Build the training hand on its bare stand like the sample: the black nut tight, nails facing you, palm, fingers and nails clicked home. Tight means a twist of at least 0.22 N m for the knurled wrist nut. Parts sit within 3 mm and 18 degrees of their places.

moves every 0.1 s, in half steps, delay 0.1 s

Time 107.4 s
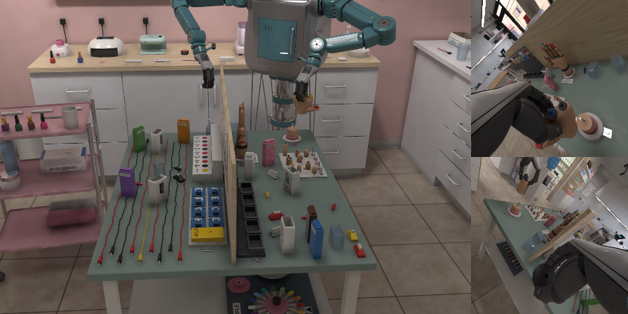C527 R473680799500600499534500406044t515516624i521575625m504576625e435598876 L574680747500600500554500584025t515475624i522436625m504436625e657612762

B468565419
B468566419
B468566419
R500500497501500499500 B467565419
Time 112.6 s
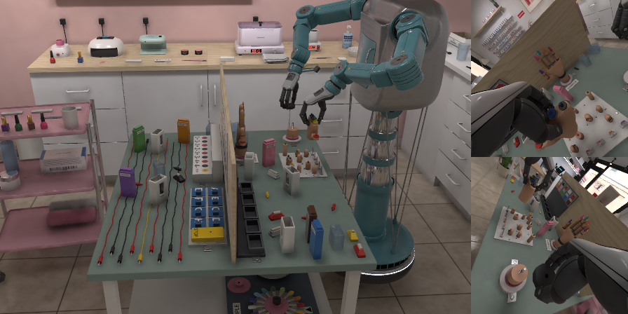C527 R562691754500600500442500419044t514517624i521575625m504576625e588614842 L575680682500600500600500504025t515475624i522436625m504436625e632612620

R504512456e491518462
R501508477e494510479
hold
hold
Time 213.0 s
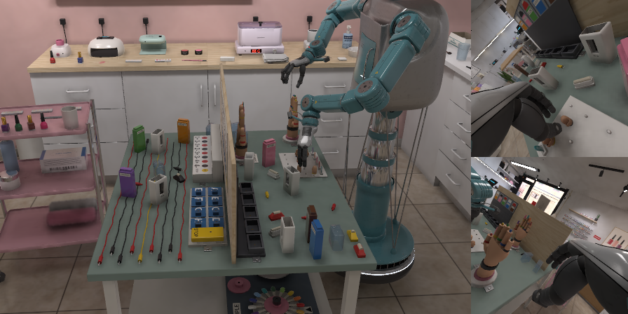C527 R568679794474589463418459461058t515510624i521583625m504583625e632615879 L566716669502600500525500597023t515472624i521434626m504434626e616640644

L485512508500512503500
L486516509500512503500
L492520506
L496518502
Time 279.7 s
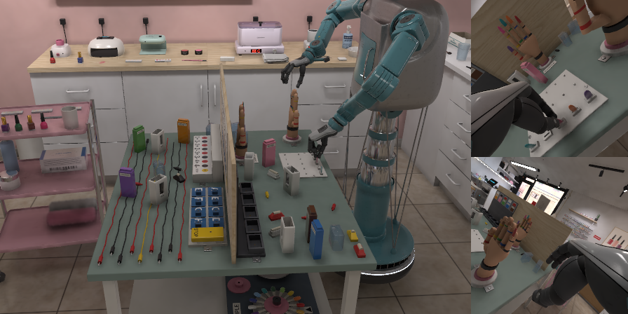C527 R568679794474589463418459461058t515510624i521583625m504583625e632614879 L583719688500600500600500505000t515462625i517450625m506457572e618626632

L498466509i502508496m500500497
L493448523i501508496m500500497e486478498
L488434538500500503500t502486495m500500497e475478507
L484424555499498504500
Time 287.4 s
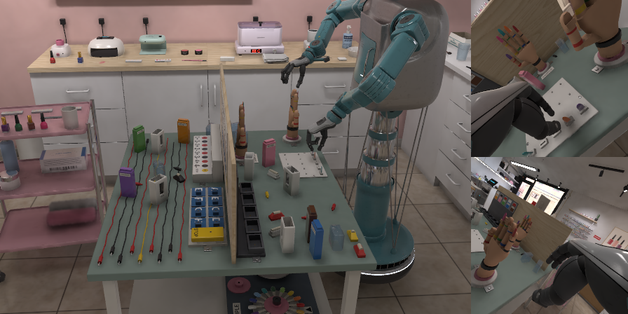C527 R568679794474589463418459461058t515510624i521583625m504583625e632614879 L583715695501600499600499505005t515468624i515439625m507457574e616628635

L500500500
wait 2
L498506514501500501500
L497514524
L497518521500500503500
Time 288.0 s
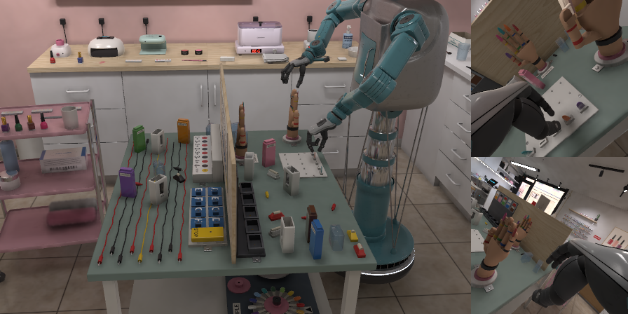C527 R568679794474589463418459461058t515510624i521583625m504583625e632614879 L582716696501600500600499505005t515468624i515439625m507457574e617629635

L498518511
hold
L501504501
hold
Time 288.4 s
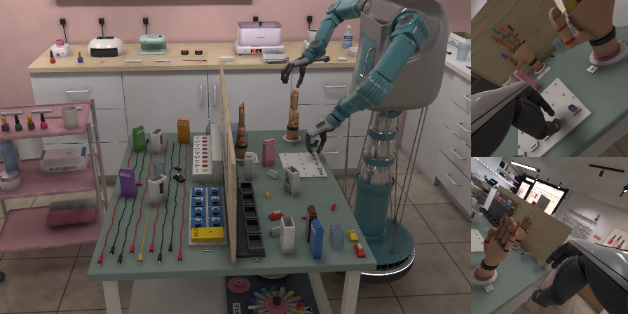C527 R568679794474589463418459461058t515510624i521583625m504583625e632614879 L582719699500600500600500505005t515468624i515439625m507457574e616633638

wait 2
Lt500496500i501504500
hold
Li500504500
Lt500497500i500504500
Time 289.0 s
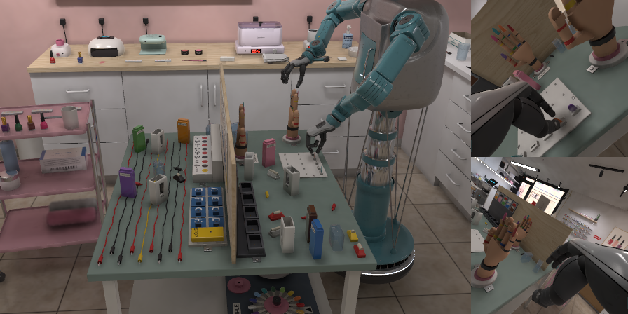C527 R568679794474589463418459461058t515510624i521583625m504583625e632614879 L582719699500600500600500505000t515464624i516442625m507457574e616633638

Lt500497500i500504500
Lt500497500i501504500
Lt500497500i501504500
Lt500497500
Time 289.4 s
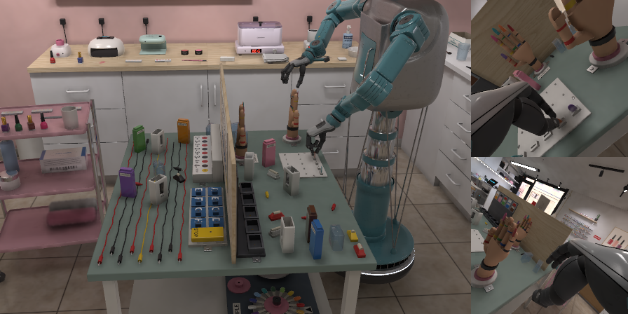C527 R568679794474589463418459461058t515510624i521583625m504583625e632614879 L582719699500600500600500505000t516462624i517446626m507457574e616633638

Lt500498499i500503499
Lt501493498i501507497m500500498
Lt501489496i502512495m500500497
Lt501488495m500500497
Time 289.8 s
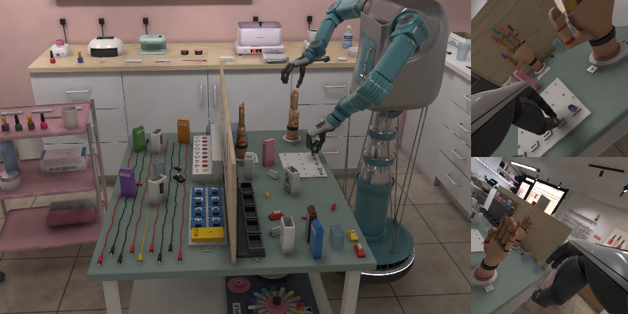C527 R568679794474589463418459461058t515510624i521583625m504583625e632614879 L582719699500600500600500505000t516461624i517448625m507457573e616633638

L500492500m500500497
L500474500t501489496i502512495m500500497e494484492
L499452501m500500497e493474486
L500432503m500500497e497468482
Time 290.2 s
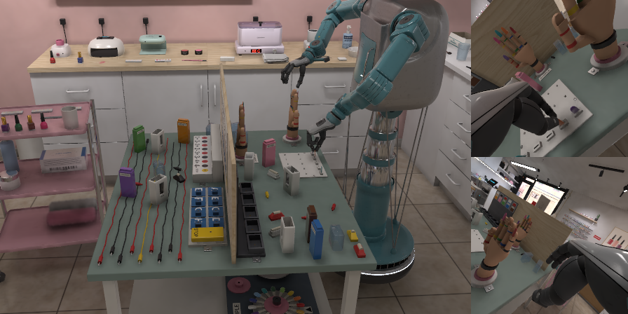C527 R568679794474589463418459461058t515510624i521583625m504583625e632614879 L582716699500600500600500505000t516460623i517448625m507457569e615631638

L501416508500498503500e496466483
L503402518500498506500m500500497e490466491
L503398532500498506500e479474506
L504400546499496504500e465484522
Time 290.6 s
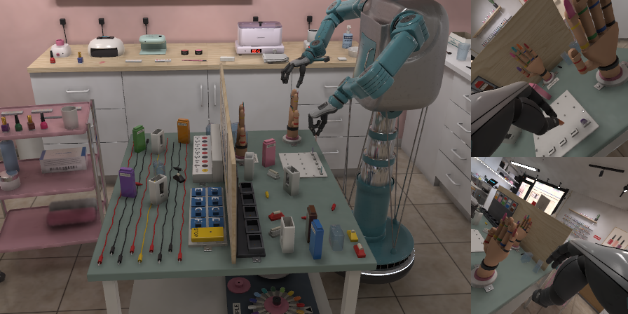C527 R568679794474589463418459461058t515510624i521583625m504583625e632614879 L582697702497600500600503506000t516460624i518448625m507457565e614625634

L508406558498496506500m500499498e450494544
L508410566499496507500e441498560
L509414572499496507500e437500575
L507416573499496507500e436498588
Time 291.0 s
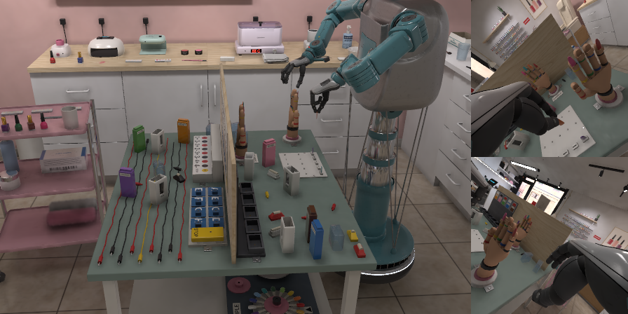C527 R568679794474589463418459461058t515510624i521583625m504583625e632614879 L584678714492600500599508509000t516460624i518448625m507456563e605622642

L500420575499496507500e438490600
L489428581499496507500e436468606
L473444585499496507500e437436607
L453466587498496506500e448416601
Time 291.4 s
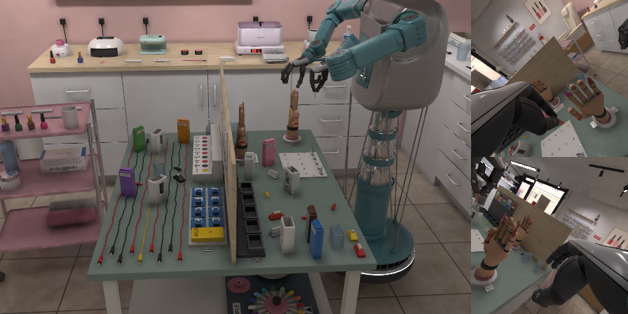C527 R568679794474589463418459461058t515510624i521583625m504583625e632614879 L583662730487599499599513511000t516460624i518448625m507456563e592619662

L441484582499496504500e467432586
L441498573e483466565
L451508555500498503500e493494547
L463514539e498504530
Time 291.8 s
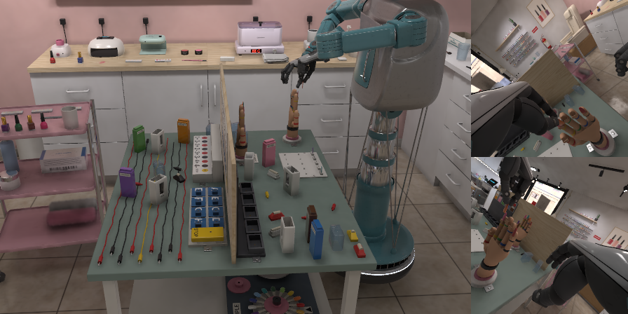C527 R568679794474589463418459461058t515510624i521583625m504583625e632615879 L572659746485599497598516514000t516460624i518448625m507456563e584607680

L477514523t502488496m500499500
hold
hold
hold
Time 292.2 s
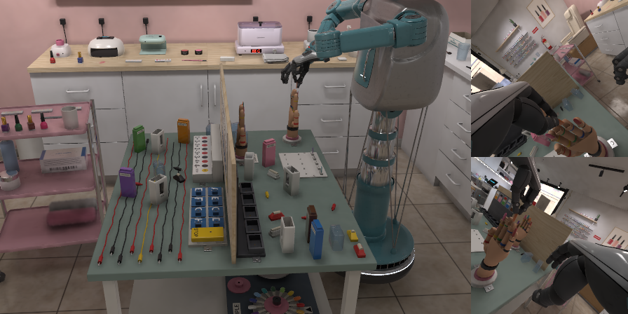C527 R568679794474589463418459461058t515510624i521583625m504583625e632614879 L568661751484599497598516514000t516460624i518448625m507455563e584607685

L500500500501500501500
hold
L501502501499502501500
L503504500496502504500
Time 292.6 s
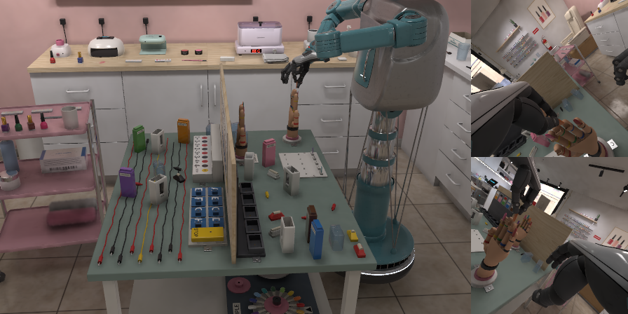C527 R568679794474589463418459461058t515510624i521583625m504583625e632614879 L567661751483599498598517514000t516460624i518448625m507455563e584607685

L506506502495504509500
L506508505495506512500
L504510504496506510500
L500512503496504507500
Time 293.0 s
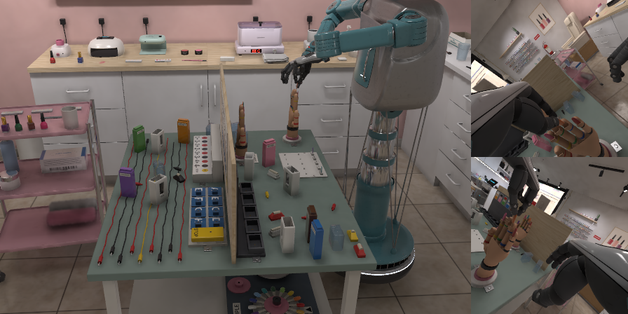C527 R568679794474589463418459461058t515510624i521583625m504583625e632614879 L568663751477597495597524510000t516460624i518448625m507455563e584608687

L499512501
L497512500499500501500
L497512500t503489496i501511496
L497512500500500497500
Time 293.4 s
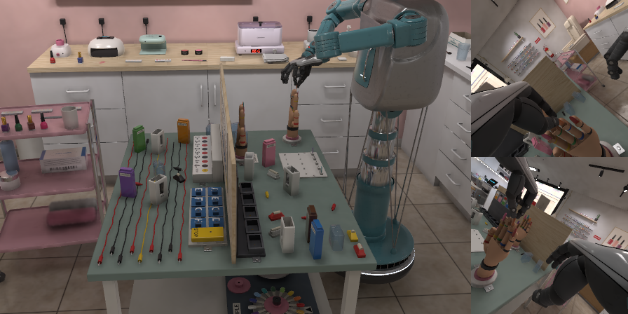C527 R568679794474589463418459461058t515510624i521583625m504583625e632614879 L568665751474596494596526509000t516460624i518448625m507455563e584609688

L497510500500500494500
L497506500501500493500
L497504500501500490500
hold
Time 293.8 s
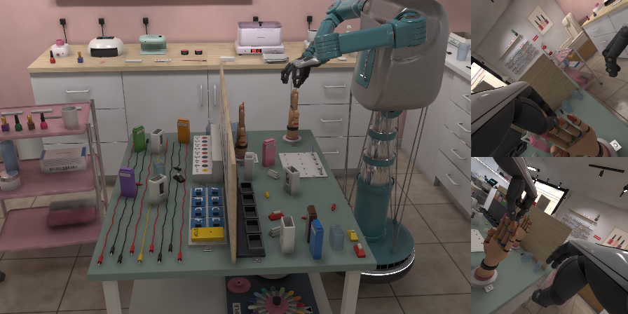C527 R568679794474589463418459461058t515510624i521583625m504583625e632614879 L567667751478597494597522509000t516460624i517448625m507455563e584610688

L500502500
L500502500
hold
hold
L500496500
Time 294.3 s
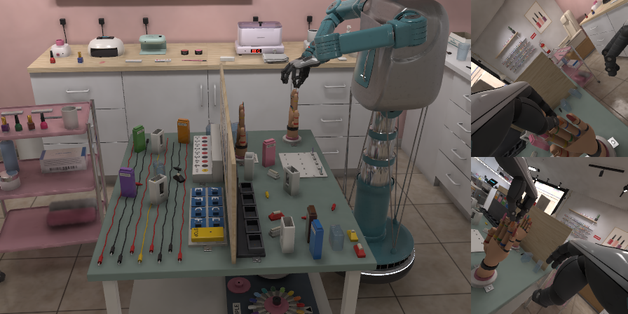C527 R568679794474589463418459461058t515510624i521583625m504583625e632614879 L567667751480598494598520509000t516460624i517448625m507455563e584610687

L500490500
L500484500
L500480500e496480499
L500478500e497482500
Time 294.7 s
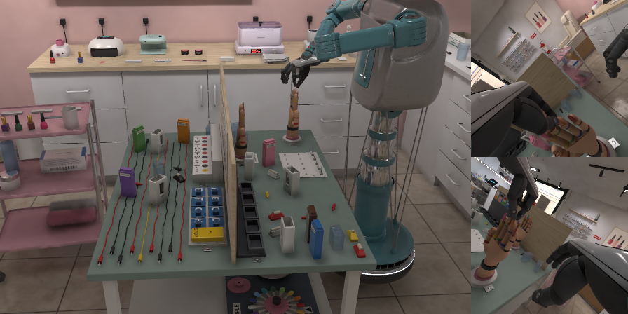C527 R568679794474589463418459461058t515510624i521583625m504583625e632614879 L567665751480598494598520509000t516460624i517448625m507455563e584609687

L500482500e499490499
L500488500e499494499
hold
hold
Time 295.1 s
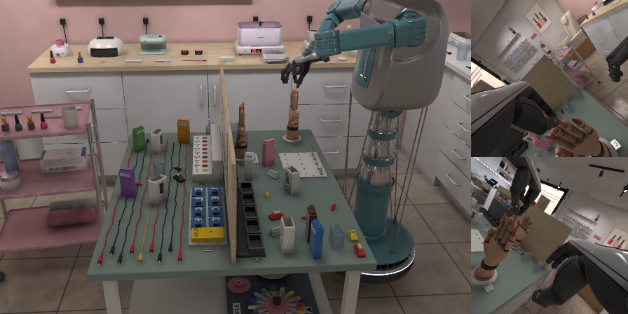C527 R568679794474589463418459461058t515510624i521583625m504583625e632614879 L568662751480598494598520509000t516460624i517448625m507455563e584606687

hold
L500502500
L501504499501500501500
L504506498503500503500
L504510498503500505500
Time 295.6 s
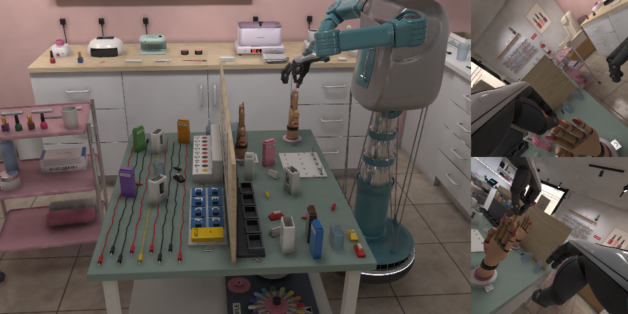C527 R568679794474589463418459461058t515510624i521583625m504583625e632614879 L568662751480598494598520509000t516460624i517448625m507455563e584606687

L503512497503500505500
L500512497502500504500
L497512500
L496512502
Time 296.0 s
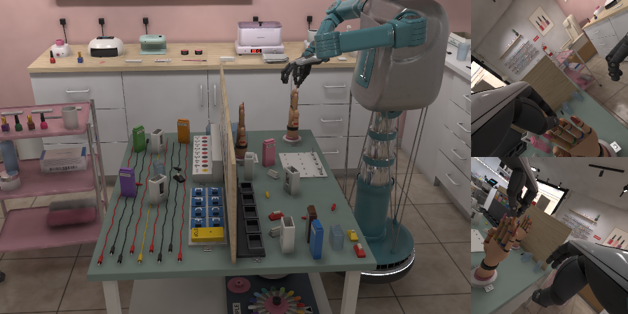C527 R568679794474589463418459461058t515510624i521583625m504583625e632614879 L568664751477597496597523509000t516460624i517448625m507455563e584608686

L497512500
L499510499501500496500
L499508499501500493500
L497506500501500490500
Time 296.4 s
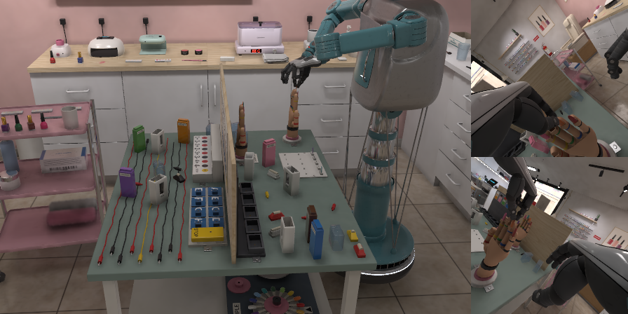C527 R568679794474589463418459461058t515510624i521583625m504583625e632615879 L567666751478597496597523509000t516460624i517448625m507455563e584610686

L497504500499500492500
L497502500500500494500
hold
L500502500
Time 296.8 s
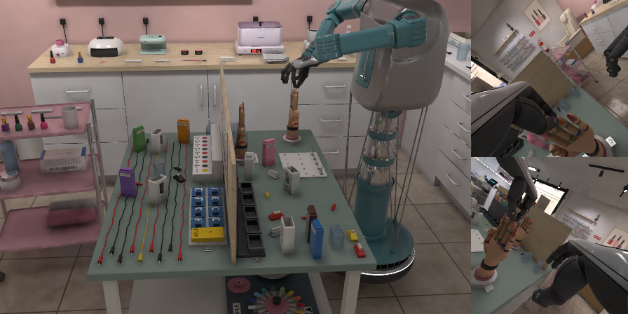C527 R568679794474589463418459461058t515510624i521583625m504583625e632614879 L567667751483598496598517509000t516460624i517448625m507455563e584610685

hold
hold
Lt502486495i502515494
Lt503478490i504523488
